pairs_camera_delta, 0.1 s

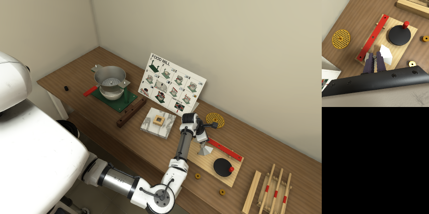R 245 168 998, 50 48 72, 14 77 -62, 9. Base. Camera 1786, 8 -64 -77

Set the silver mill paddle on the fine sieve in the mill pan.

position x=-39 y=-36 z=-5 rotation rx=+0.5 ry=-3.8 rz=-4.6 grip=-9
